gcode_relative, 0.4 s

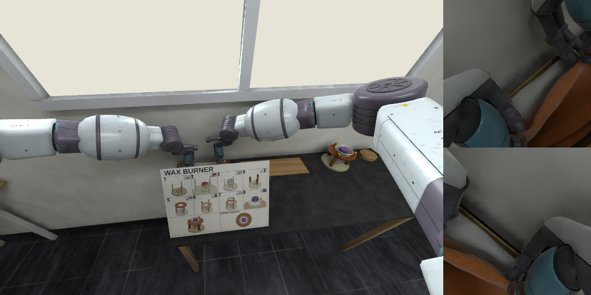R 711 -47 96, -27 -1 -96, 95 18 -27, 0, tips 22 51 151, 29 72 154, 6 69 152. L 676 118 89, -26 0 -96, -95 15 26, 0, tips 23 -50 152, 29 -71 154, 6 -68 153. Base. Head -5 42. Camera 158 -7 694, 74 -6 -67, -9 -100 0

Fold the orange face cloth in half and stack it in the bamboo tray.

T1 G91 G1 X4.4 Y-0.4 Z-4.9 A-0.1 B-1.0 C-0.1 S0.0
T2 G91 G1 X10.2 Y0.9 Z-3.6 A0.0 B-0.8 C0.0 S0.0
